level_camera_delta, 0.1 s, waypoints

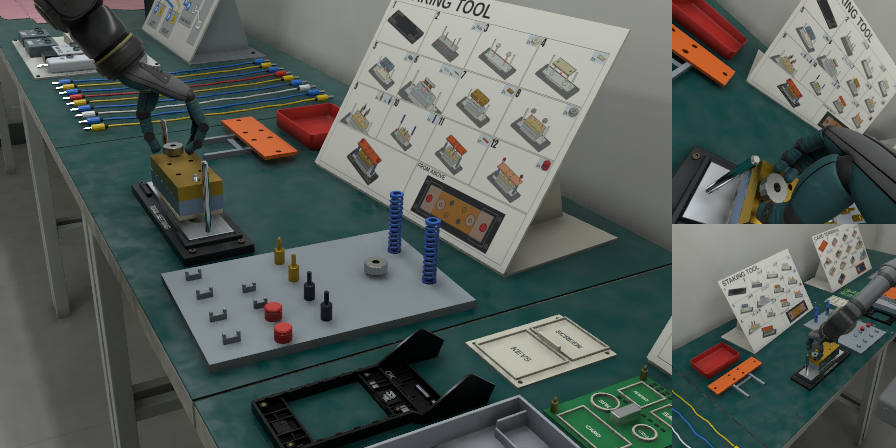R -211 345 983, 0 100 -1, 99 0 11, 31, tips 12 18 104, 18 62 105, 3 61 105. Base. Camera 434, 0 42 91, 100 -1 0

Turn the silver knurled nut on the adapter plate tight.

R499500499500407500504t500498500i500502500m500502500 B499499500
